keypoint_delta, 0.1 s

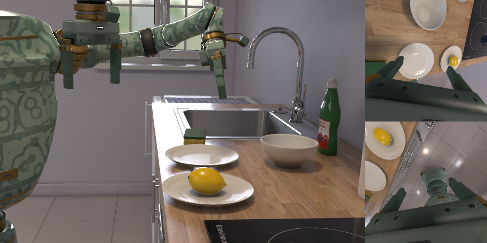R -181 120 929, 0 100 0, -64 0 -77, 110. L 110 174 1225, 15 90 -41, -14 -40 -91, 110. Camera 367, 1 21 98, 100 -2 0

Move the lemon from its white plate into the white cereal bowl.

R500500500 L519514441516483489492501483
